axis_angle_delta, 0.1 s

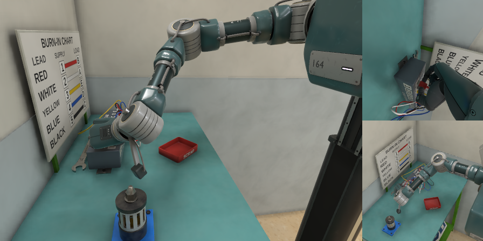R 616 -150 894, -6 -85 -52, 99 -1 -10, 7, tips 18 31 107, 18 61 108, 6 45 63, -10 43 56, -22 42 51. Base. Camera 520 414 1194, -18 -90 -39, -98 18 4

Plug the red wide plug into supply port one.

position: -0.1 -0.1 1.2; rotation: -0.66 -0.58 -0.47 0.1; gripper: 0.8; thumb: 0.0 0.0 0.0; index: 0.0 0.0 0.0; middle: 0.0 0.0 0.0; ring: 0.0 0.0 0.0; little: 0.0 0.0 0.0
base: 0.0 0.0 0.0
